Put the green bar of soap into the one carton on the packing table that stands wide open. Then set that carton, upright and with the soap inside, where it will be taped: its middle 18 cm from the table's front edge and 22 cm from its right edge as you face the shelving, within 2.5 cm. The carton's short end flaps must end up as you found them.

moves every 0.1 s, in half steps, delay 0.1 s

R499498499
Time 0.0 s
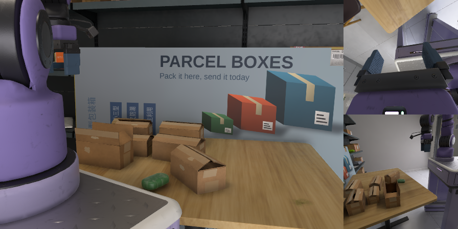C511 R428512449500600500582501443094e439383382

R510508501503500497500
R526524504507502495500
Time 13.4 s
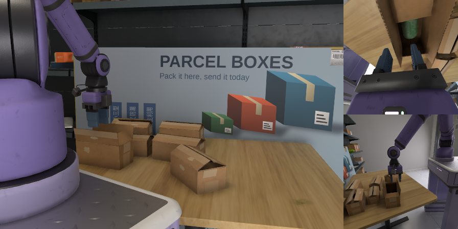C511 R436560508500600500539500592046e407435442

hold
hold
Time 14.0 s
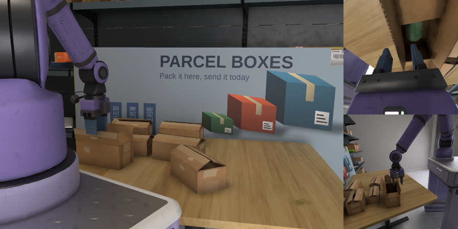C511 R436568507500600500539500592046e407440445

R500552500
R501542499
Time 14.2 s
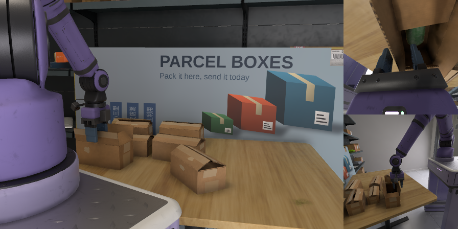C511 R437575508500600500539500592046e408444448

R498524496
R500508497
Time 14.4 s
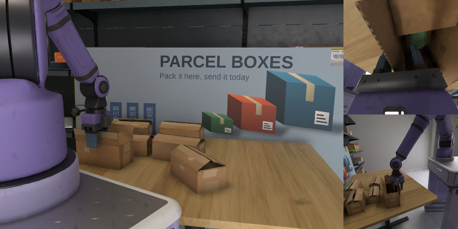C511 R436578508500600500538500592046e409446449

hold
hold
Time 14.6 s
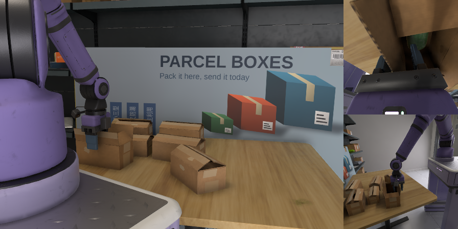C511 R436578508500600500539500592046e409447449

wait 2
R500496497500500500460
R500496497500500500460
R500498500500500500465
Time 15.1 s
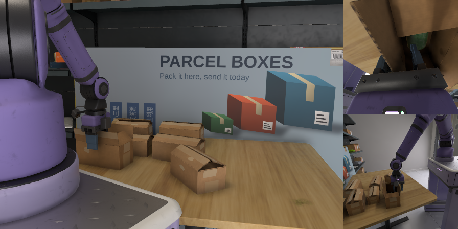C511 R436578508500600500539500592035e409447449

R500498500
hold
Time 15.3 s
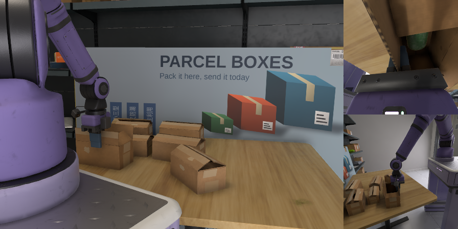C511 R436578508500600500539500592002e409447449

R500498497
hold
hold
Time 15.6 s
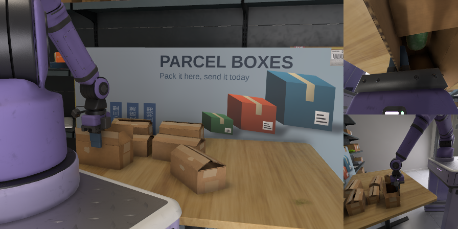C511 R436578508500600500539500592002e409447449

R500476497500500500504
R500448497
R500416500
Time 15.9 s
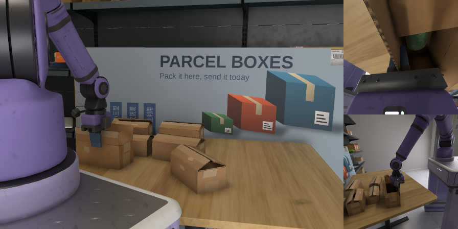C511 R436575508500600500539500592002e408443447

R503396497e498434460
R522388487500502500500e512424457
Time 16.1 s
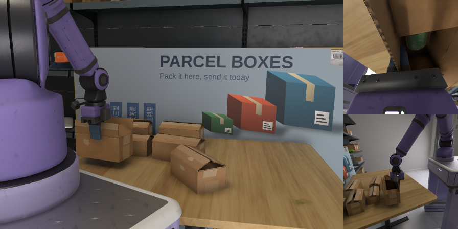C511 R436568508500600500539500592002e407440445

R545394476500504500500
R576426460500506500500
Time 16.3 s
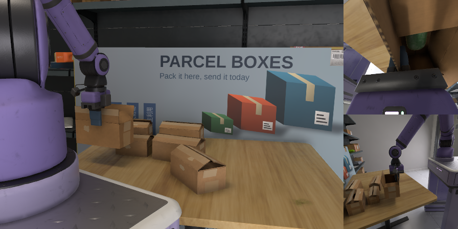C511 R438556507500600500539500592002e408432441

R599460449500506500500
R610484446500508500500
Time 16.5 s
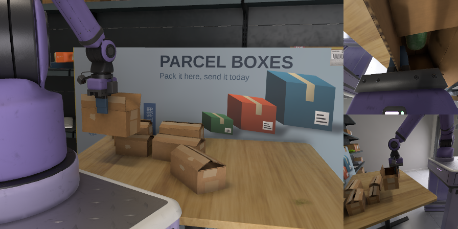C511 R446547503500600500541500591002e412425437

R613492443500510500500
R612498444500508500500e572482500
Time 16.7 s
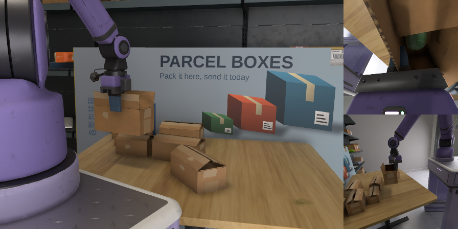C511 R459546497500600500544500590002e418422436

R612498444501508499500e577484501
R613498443501508499500
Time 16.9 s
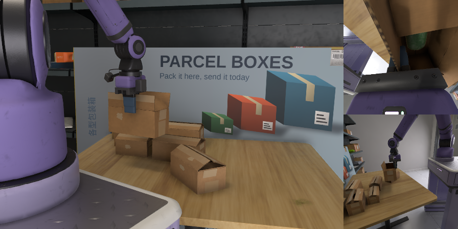C511 R471546492499600500547500589002e426420437

R612496444500508500500
R612496444500510500500
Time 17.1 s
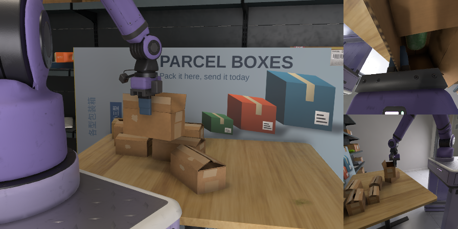C511 R486546484500600500550500587002e438418437

R613498443500510500500
R613498443500508500500e579500496
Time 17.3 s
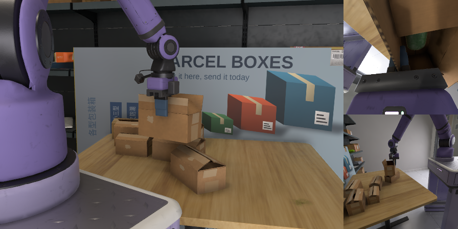C511 R499546478499600500553500585002e446418437

R613498443501508499500e580502494
R610496443501508499500e576506493
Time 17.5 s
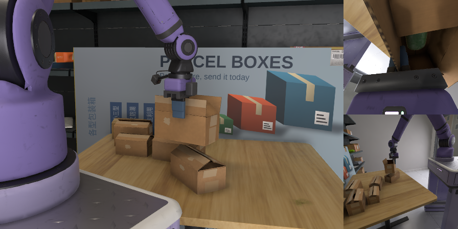C511 R512546472499600500556500583002e455418436

R609498444499508499500e576510493
R610498446499510499500e576514493
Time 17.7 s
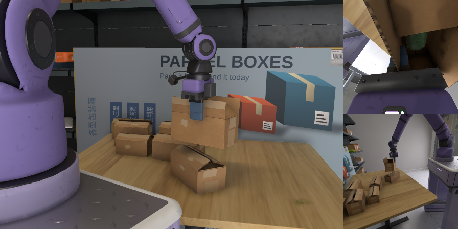C511 R524546466499600500558500581002e464419436

R612496444501510499500
R610498443501508499500
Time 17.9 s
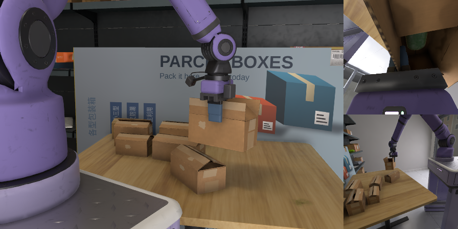C511 R534546462500600500561501580002e468420435

R607504446500508500500
R599524452500508500500
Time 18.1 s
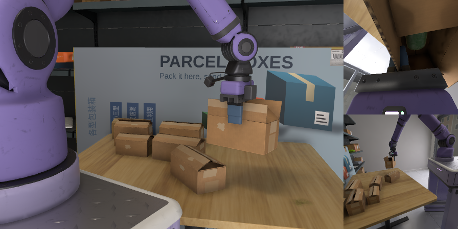C511 R549546455500600500564500577002e481424434

R580546459501506499500
R548570473501504499500
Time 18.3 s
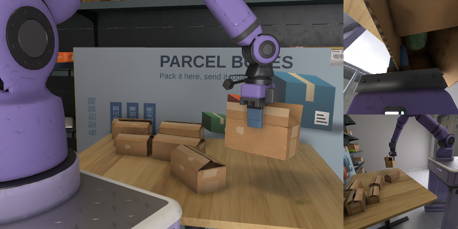C511 R560550450499600500566501575002e489429434

R518582489e549554511
R501572499e536544511
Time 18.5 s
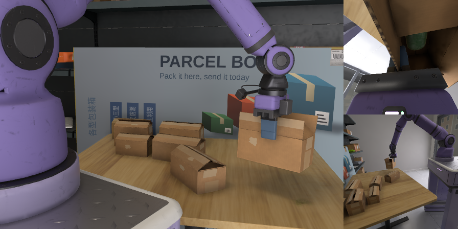C511 R564559448499600500567500574002e494435436

R499550499
R497524500
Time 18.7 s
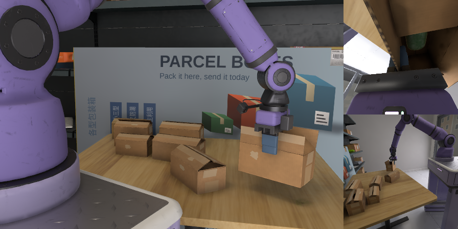C511 R564565448499600500567500574002e496438436

hold
hold
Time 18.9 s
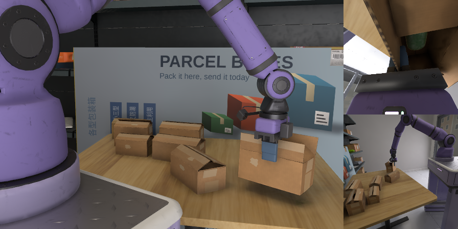C511 R564569448500600500567500574002e498440437

R499496499
hold
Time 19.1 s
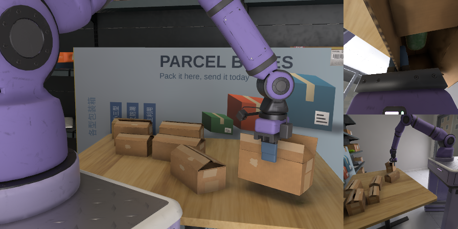C511 R564569448500600500567500574002e498440437

hold
R497496500
hold
R497496500
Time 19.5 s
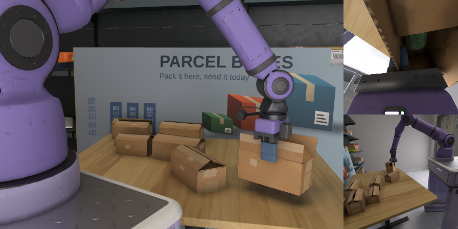C511 R564568448500600500567500574002e497440437

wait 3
R500512500
R501526501
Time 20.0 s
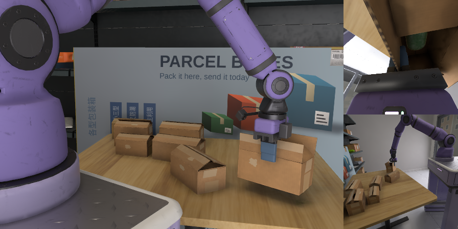C511 R564569448500600500567500574002e498441437

R503532503
R501530501
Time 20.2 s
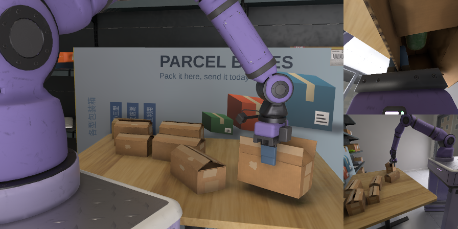C511 R564572449500600500567500574002e499444438

R499526499
R499518499
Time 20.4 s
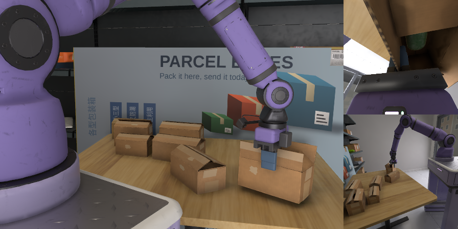C511 R565576449500600500567500574002e500446439

R497508500
R497502500
